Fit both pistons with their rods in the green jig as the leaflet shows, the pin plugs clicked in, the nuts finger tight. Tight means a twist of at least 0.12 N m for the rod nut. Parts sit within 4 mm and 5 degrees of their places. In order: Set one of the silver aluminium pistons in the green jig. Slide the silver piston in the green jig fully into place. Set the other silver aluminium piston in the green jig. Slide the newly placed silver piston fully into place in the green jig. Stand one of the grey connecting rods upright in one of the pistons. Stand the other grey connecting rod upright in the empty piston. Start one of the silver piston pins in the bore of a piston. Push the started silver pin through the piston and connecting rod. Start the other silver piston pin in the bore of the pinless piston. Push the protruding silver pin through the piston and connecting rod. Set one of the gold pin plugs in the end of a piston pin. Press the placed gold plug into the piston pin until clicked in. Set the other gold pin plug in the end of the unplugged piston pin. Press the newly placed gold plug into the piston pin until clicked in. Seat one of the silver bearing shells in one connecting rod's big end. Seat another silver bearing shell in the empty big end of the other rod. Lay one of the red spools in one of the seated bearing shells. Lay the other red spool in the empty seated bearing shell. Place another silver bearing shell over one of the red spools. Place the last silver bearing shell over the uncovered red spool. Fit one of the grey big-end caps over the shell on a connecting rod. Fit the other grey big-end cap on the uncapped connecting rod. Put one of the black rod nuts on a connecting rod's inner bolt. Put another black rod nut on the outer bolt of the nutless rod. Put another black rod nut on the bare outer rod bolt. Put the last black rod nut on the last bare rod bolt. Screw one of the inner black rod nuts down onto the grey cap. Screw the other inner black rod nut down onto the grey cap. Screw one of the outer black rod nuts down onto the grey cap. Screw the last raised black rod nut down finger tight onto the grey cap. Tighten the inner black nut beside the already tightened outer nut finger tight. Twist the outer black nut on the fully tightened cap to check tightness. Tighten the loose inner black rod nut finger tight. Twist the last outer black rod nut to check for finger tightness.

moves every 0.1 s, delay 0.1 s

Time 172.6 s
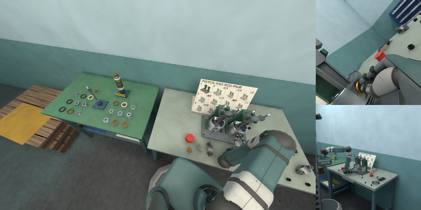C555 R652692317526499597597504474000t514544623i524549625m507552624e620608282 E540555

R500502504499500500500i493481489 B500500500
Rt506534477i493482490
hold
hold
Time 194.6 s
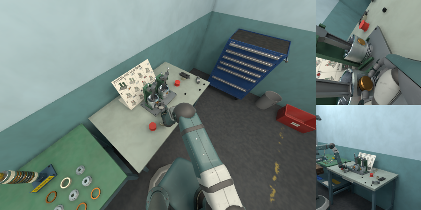C555 R498693392425499566555553564024t514520607i519572609m507545563e529598308 E540555

Rt502501500i498501499m500498507
Rm500498508
Rt502500500m500500506
Rm500501504
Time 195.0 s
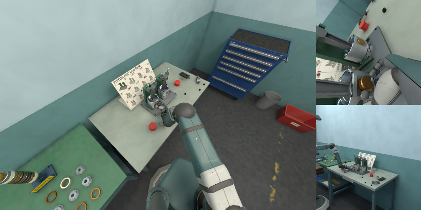C555 R498693392425499566555553564023t515520607i517574608m507542570e529598308 E540555

Rm500501503
hold
R503500497502500499500
R509500492505500496500
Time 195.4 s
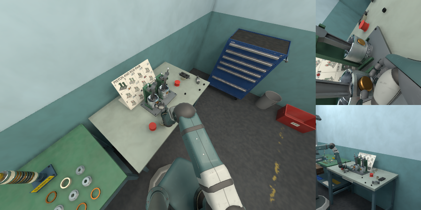C555 R499693391425499566556552565023t516520607i517574608m507543574e529598308 E540555

R517500487506500494500
R522498482506501493500
R522497481506501494500
R519497483505501495500
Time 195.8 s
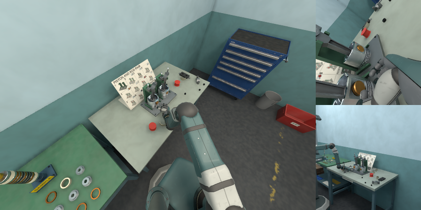C555 R507692385425500566560542568023t516520607i517574608m507543574e533598309 E540555

R513499488503501497500
hold
hold
R500500500500500500500
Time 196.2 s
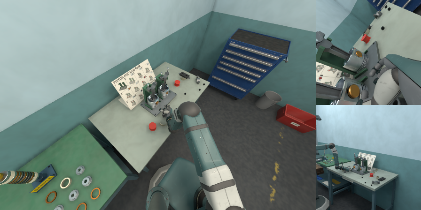C555 R510692382426500567562538569023t516520607i517574608m507543574e534597309 E540555

hold
Rt500500501i499501502m500500501
Rt501495508i500507510m499501512
Rt502485516i502519516m498509532
Rt500474515i505527513m499537546
Rt499474508i505521506m501560537
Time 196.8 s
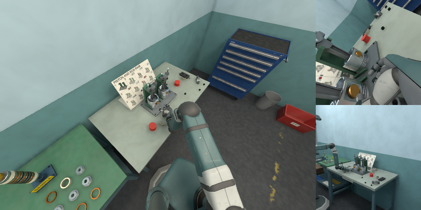C555 R510692382426500567562538569052t518506622i518593624m505553607e534597309 E540555

Ri505509501m502547519
Rt498493500i504504500m502528503
Rt499496500m500512500
Rt499498500
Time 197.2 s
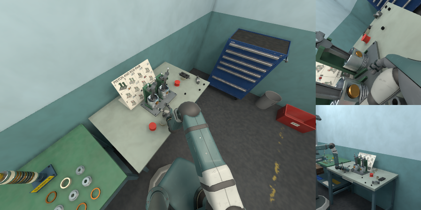C555 R510692382426500567562538569096t516489623i524605624m507603625e534597309 E540555

Ri500501500
hold
hold
R499500501t500512501i500488501m500488499
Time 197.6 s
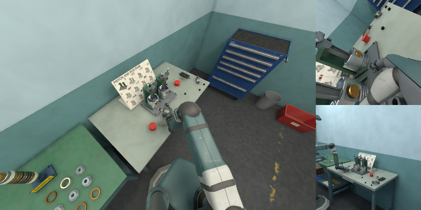C555 R510692382426500567562538569096t515487623i524606624m506606626e534597309 E540555

R497500503t500514501i500488501
R496500503500499500500t500514501i500487500m500489500
R496500503i500489500m500487501
R496499503i500488500m500488500
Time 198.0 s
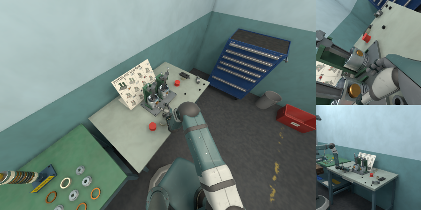C555 R509692383425500566562538569072t515504626i524590625m506592625e533598309 E540555

R496499504t500502498i500488500m500488500
R496500504t500508500i500488500m500488500
R496500503500499500500t500511500i500488500m500488500
R496500503t500511500i500488500m500488500
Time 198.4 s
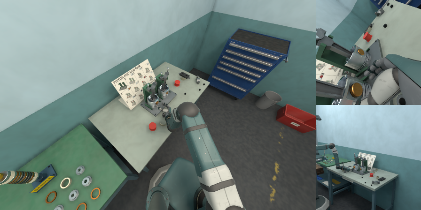C555 R507692384425500566561538570050t515510625i524574626m506576626e533598309 E540555

R497499503t500510500i500487500m500488500
R497500503t500510500i500487500m500488500
R497500503t500511500i500494500m500488500
R498500502t500512500i500494500m500494500
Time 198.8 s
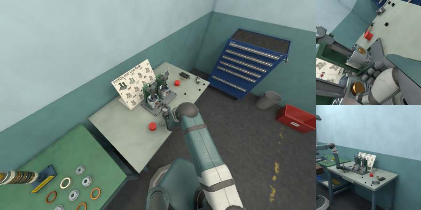C555 R505692386424500565561538570023t515522625i524560626m506561626e532598309 E540555

Rt500512500m500496500
Rt500505499i499496499m500497499
Rt501514495i498490497m500489496
Rt500505500i500494500m500495500
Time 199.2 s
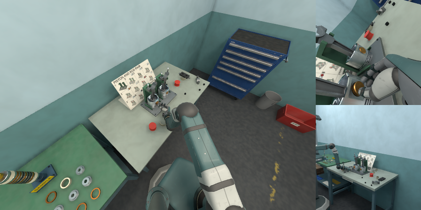C555 R505692386424500565560538570006t516534624i523555625m506555625e532598309 E540555

Rt499502501i501497501m500497501
Rt499498502i501499501m500500502
Rt499503501
Rt500505500
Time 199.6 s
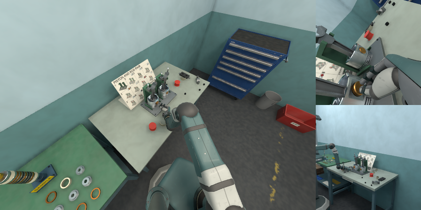C555 R505692386424500565560538570000t515537625i524551626m506551626e532598309 E540555

Rt500506500
Rt501512496i498494498m500494497
Rt503528487i496486494m499486492
Rt504529485i496486493m498486491
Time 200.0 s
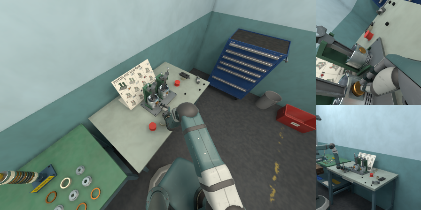C555 R505692386424500565560538570000t515543624i524549625m506549625e532598309 E540555

Rt503520490i497490495m499491494
Rt502513494i497495498m499494497
Rt501505497i497498499m499498499
R498500501t500497500i499501500m500501501
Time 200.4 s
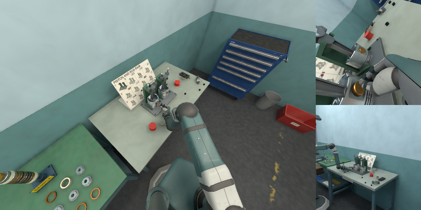C555 R505692386424500565560538570000t516546622i525550625m505548624e532598309 E540555

R494500504500499500500m501502501
R492500506t500499500
R493499506
R495499504500499500500
